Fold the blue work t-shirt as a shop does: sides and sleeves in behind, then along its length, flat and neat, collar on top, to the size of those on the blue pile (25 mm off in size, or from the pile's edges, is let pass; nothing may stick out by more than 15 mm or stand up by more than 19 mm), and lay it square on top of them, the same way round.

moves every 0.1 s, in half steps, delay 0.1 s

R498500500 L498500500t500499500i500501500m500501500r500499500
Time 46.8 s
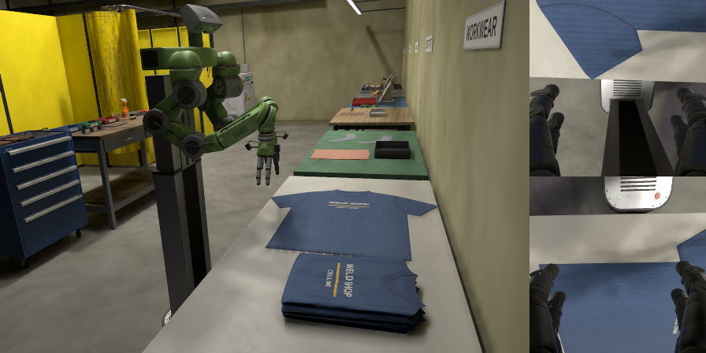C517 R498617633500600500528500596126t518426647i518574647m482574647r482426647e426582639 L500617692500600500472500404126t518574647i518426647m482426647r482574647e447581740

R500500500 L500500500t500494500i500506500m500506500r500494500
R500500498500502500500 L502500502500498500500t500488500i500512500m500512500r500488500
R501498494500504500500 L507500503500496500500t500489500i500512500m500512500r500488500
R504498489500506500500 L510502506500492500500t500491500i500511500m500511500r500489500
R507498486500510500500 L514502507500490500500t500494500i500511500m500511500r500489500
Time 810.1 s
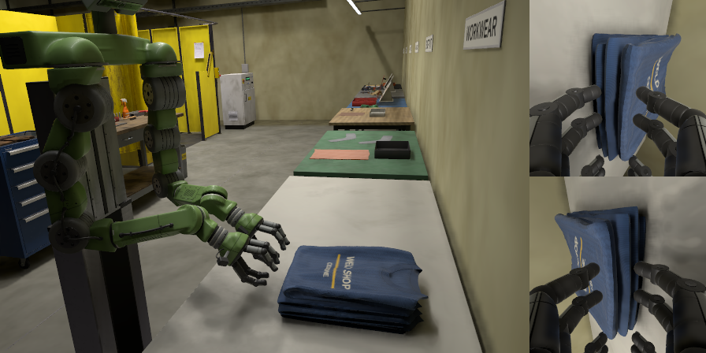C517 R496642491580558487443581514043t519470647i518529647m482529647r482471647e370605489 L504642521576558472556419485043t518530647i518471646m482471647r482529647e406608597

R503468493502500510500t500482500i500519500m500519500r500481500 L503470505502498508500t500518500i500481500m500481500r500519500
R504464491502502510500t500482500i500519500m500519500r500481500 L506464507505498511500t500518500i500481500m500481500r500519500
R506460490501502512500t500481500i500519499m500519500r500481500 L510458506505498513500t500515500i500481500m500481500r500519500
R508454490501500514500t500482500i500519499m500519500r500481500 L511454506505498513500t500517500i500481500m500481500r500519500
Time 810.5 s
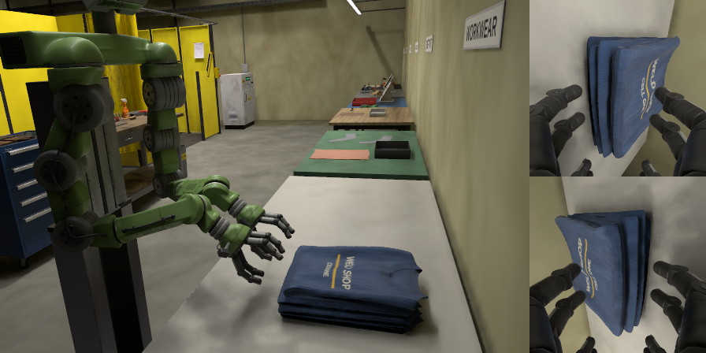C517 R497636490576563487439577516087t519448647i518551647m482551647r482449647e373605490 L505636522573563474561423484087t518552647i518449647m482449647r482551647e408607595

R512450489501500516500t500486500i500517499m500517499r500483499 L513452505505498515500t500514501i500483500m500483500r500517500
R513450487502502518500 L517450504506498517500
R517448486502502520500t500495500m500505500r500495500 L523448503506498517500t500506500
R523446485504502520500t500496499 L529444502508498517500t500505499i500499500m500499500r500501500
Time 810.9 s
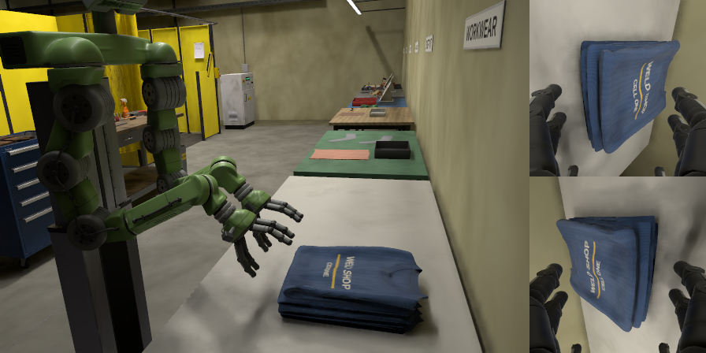C517 R499626487569572487430570517126t519429647i518573646m482572646r482428646e382604491 L508626523566572477570431482126t518570648i518427647m482427647r482573647e414607588

R531444481504502520500t500498499 L535444501508498519500t500503499
R538442479502502520500 L543444499507498521500
R543442480503502522500 L549444498507498521500
R547446480503502522500 L550444495506498519500
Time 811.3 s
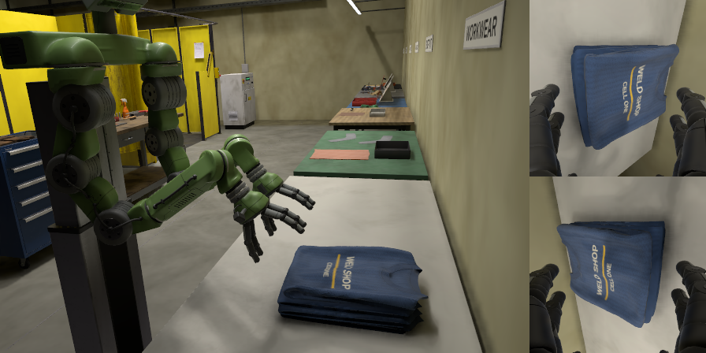C517 R505615483558581489421559520126t519426646i518574646m482574647r482426647e401601492 L515615523556581482579442480126t518574647i518426647m482426647r482574647e428602577

R549448479505500521500t500500501 L552446495508498519500
R549452479504500520500 L552452495506498519500
R549454481502502520500 L552456493506500519500
R549460481502502518500 L552460495506500517500
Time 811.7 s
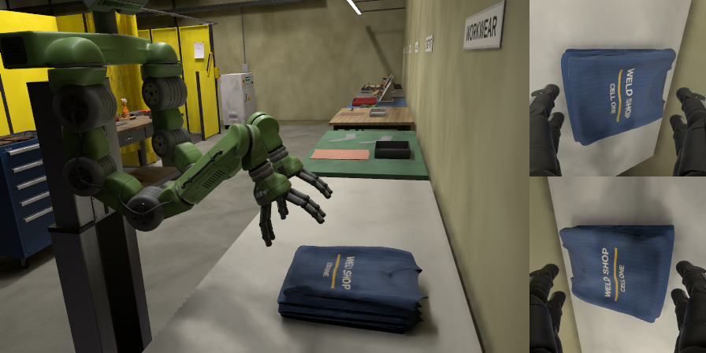C517 R515605478544589491413545522126t519426647i518574646m482574647r482426647e423591489 L526605522543589486586455478126t518574647i518426647m482426647r482574647e446592566

R550464483504500518500 L552464493506500517500
R548470483503500516500 L550470493506498517500
R546472484503502516500 L549472491505498515500
R544476486503502514500 L545476492505500513500
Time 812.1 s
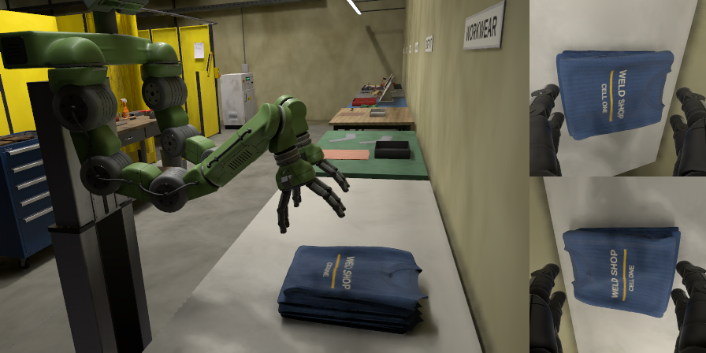C517 R526597474532595493408532523126t519426647i518574646m482574647r482426647e440577486 L538598521531595491592468476126t518574647i518426647m482426647r482574647e461578560

R540478487501500512500 L541478493503500512500
R534482488500500510500 L536480494502500510500
R531484491502500508500 L532484495502500508500
R525488492501500506500 L526488496501500506500
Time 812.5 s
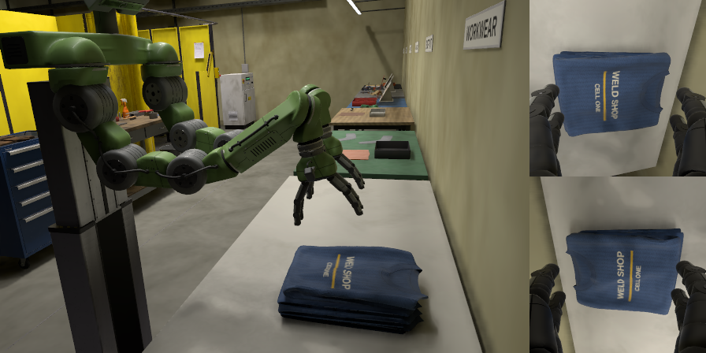C517 R535593471522597494406522524126t519426647i518574646m482574647r482426647e452566484 L547593519521597494594478476126t518574647i518426647m482426647r482574647e472566556

R519490494501500506500 L520490498501500504500
R511492495 L512492499502500502500
R506494499 L506494499500500502500
R500498500500500500500
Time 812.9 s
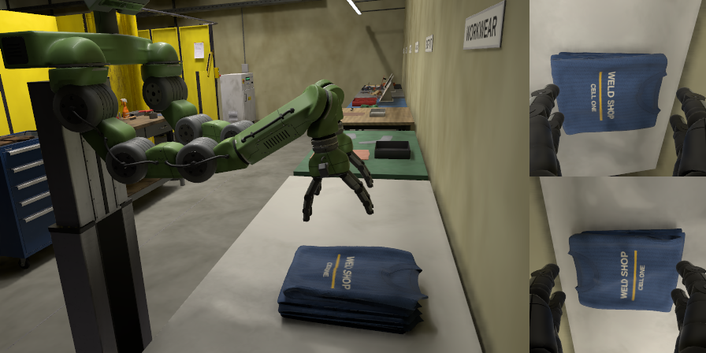C517 R540592470517598495405518524126t519426647i518574646m482574647r482426647e458559483 L552592518517598496595482476126t518574647i518426647m482426647r482574647e477560554

L498498502500500500500
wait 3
L496498501
hold
L494498501
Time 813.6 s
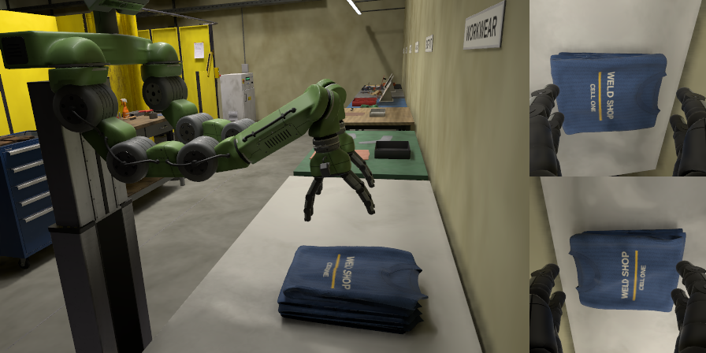C517 R540592470517598495405517525126t519426647i518574646m482574647r482426647e458559483 L553592518517598496595483476126t518574647i518426647m482426647r482574647e478559554

hold
hold
hold
R497498503 Lt500494500i500506500m500506500r500495500
L498500502500500498500t500489500i500511500m500511500r500489500
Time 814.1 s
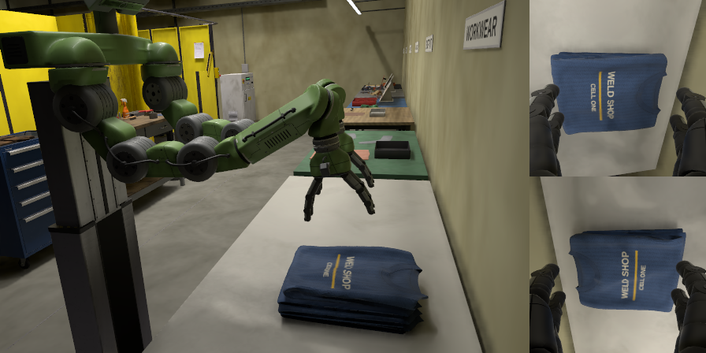C517 R540592470517598495405518525126t519426647i518574646m482574647r482426647e458559483 L552592518517598496595482476126t518574647i518426647m482426647r482574647e478559554

L498502502499500496500t500488500i500511500m500511500r500489500
L498504500499500496500t500490499i500510499m500510499r500490499
L500504500499500494500t500493499i500510499m500510499r500490499
L502506502498500492500t500495500i500511500m500510500r500489500
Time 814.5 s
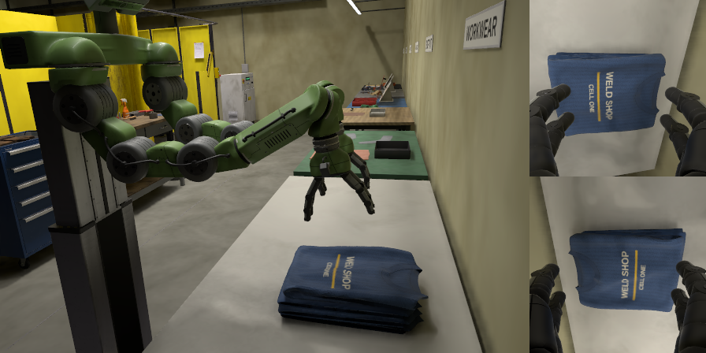C517 R540592470517598495405518525126t519426647i518574646m482574647r482426647e458559483 L553592518519598495595480476104t518560647i518440647m482440647r482560647e477561554

L504510501498500492500t500495500i500512500m500511500r500488500
L504512501498500492500t500494500i500512500m500512500r500488500
L504514501498500490500t500492500i500511500m500511500r500488500
L506516501495500489500t500492500i500512500m500512500r500488500
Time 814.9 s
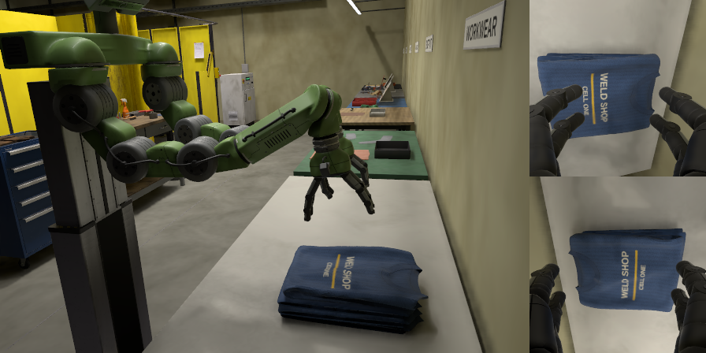C517 R540592470517598495405518525126t519426647i518574646m482574647r482426647e458559483 L554595518525597494594474476083t518553646i518454647m482453647r482546647e476564555

L506518501495500487500t500491500i500512500m500512500r500488500
L508518500497500486500t500491500i500512500m500512500r500488500
L508524500497500486500t500491500i500512500m500512500r500488500
L510524500497500486500t500490500i500512500m500512500r500488500
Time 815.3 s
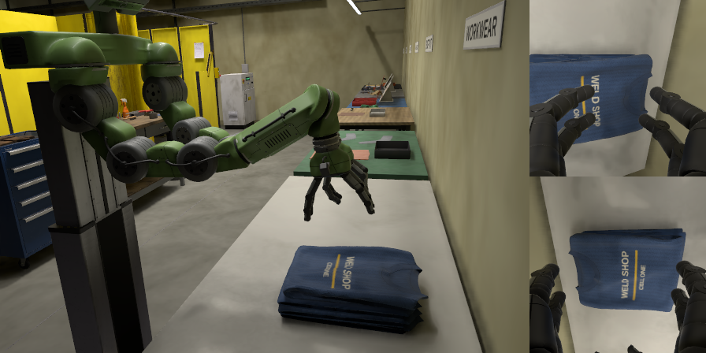C517 R540592470517598495405518525126t519426647i518574646m482574647r482426647e458559483 L557599517533594491591466477059t518542646i518467647m482467647r482533647e473570556

L510524500497500484500t500488500i500512500m500512500r500488500
L510524498497500484500t500488500i500511500m500512500r500489500
L510526500497500484500t500488500i500506500m500506500r500495500
L510526500495500485500t500488500i500505500m500505500r500495500
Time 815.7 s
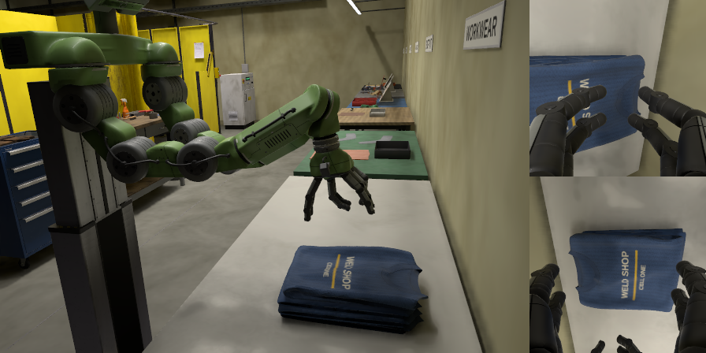C517 R540592470517598495405518524126t519426647i518574646m482574647r482426647e458559483 L560604517543590489587456478032t518528647i518481647m482480647r482519647e470576557

L510528500495500485500t500494500i500502499m500502499r500498499
R496498501 L512528499497500484500t500495498i500512496m500512496r500488496
L512530499497500484500t500498500i500501500m500501500r500499500
L514530497497500484500t500498499i500502499m500502499r500498499
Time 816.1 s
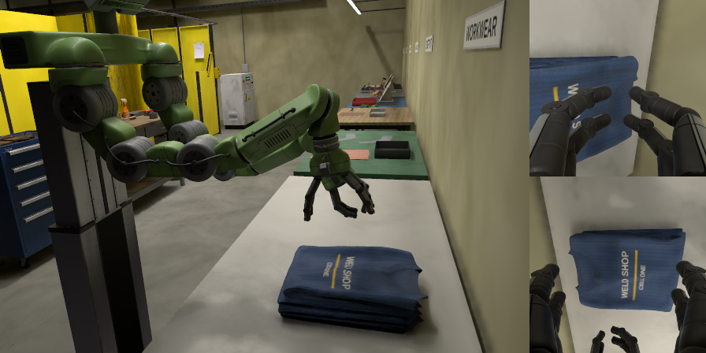C517 R540592470517598495405518524126t519426647i518574646m482574647r482426647e458559483 L563611516552584487582446479015t518519646i518488645m482487645r482512645e466582559

L512532497497500486500t500491497i500509496m500509496r500491496
L512530497497500486500t500498501i500497501m500497501r500503501
L512528499495500487500t500498500i500504499m500504499r500496499
L512528499495500487500t500504502i500492503m500492503r500508503
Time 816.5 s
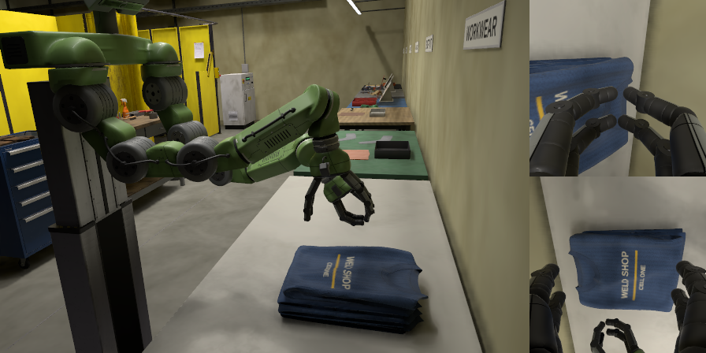C517 R540592470517598495405518525126t519426647i518574646m482574647r482426647e458559483 L566617515560578485576438480008t518514645i518490644m482490644r482510644e463587561

L510528500497500488500t500501501m500495502r500505502
L510528498497500488500
L510526498497500488500
L510524500498500490500
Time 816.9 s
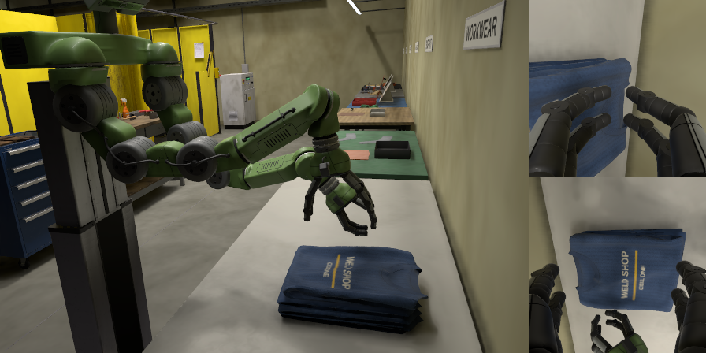C517 R540592470517598495405518524126t519426647i518574646m482574647r482426647e458559483 L570623515567573483570431482015t518516647i518485646m482484647r482515647e461590562

L508522498498502490500
L508520498496500493500
L506520499498500492500
L506516501498500492500
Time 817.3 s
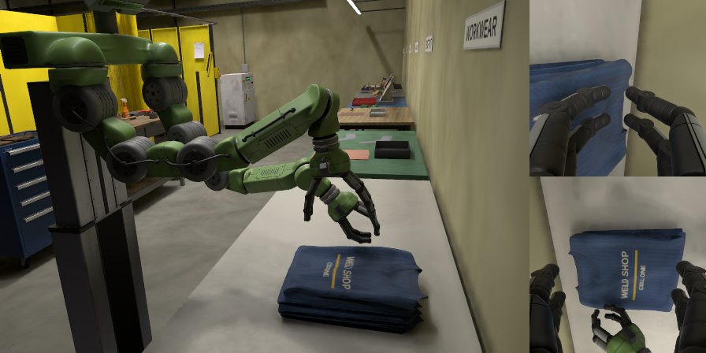C517 R540592470517598495405518524126t519426647i518574646m482574647r482426647e458559483 L572628514571568482566427483015t518516647i518484646m482484647r482516647e460591563

L504516499
L504512499499500496500
L502508500499500496500
L502506500499500496500
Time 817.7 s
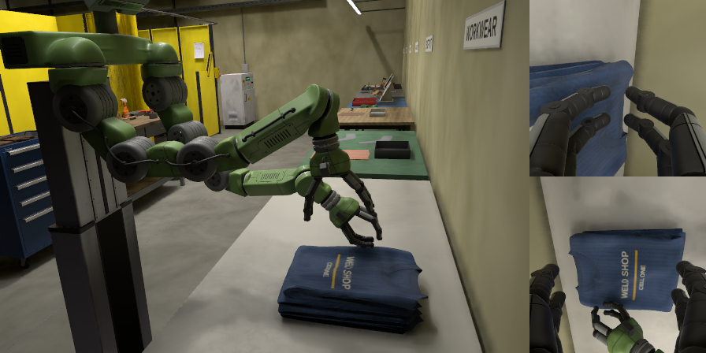C517 R540592470517598495405518524126t519426647i518574646m482574647r482426647e458559483 L573632514573566481563424483015t518516647i518484646m482484647r482516647e459592563

L502504500
hold
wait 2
L498500502
hold
